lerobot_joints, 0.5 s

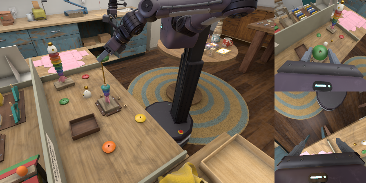R joints -35 138 50 109 -78 36 146, 460 -219 308, 1 -1 -100, -1 100 -1, 110. L joints 21 120 -16 124 -33 13 -66, 512 358 327, 66 -24 -71, -34 -94 0, 54. Torso joints 721. Camera 433 1018 626, -10 -78 -61, -99 12 0
{"right_j1.pos": -34.8, "right_j2.pos": 138.2, "right_j3.pos": 49.7, "right_j4.pos": 108.6, "right_j5.pos": -78.4, "right_j6.pos": 36.0, "right_j7.pos": 146.0, "right_grip.pos": 100, "left_j1.pos": 20.7, "left_j2.pos": 119.8, "left_j3.pos": -15.9, "left_j4.pos": 124.1, "left_j5.pos": -33.2, "left_j6.pos": 13.4, "left_j7.pos": -66.3, "left_grip.pos": 49, "t1.pos": 721.0}

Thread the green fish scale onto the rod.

{"right_j1.pos": -34.8, "right_j2.pos": 138.1, "right_j3.pos": 49.7, "right_j4.pos": 108.7, "right_j5.pos": -78.4, "right_j6.pos": 36.0, "right_j7.pos": 146.1, "right_grip.pos": 100, "left_j1.pos": 14.2, "left_j2.pos": 118.2, "left_j3.pos": -9.2, "left_j4.pos": 124.2, "left_j5.pos": -33.9, "left_j6.pos": 10.3, "left_j7.pos": -64.5, "left_grip.pos": 44, "t1.pos": 721.0}
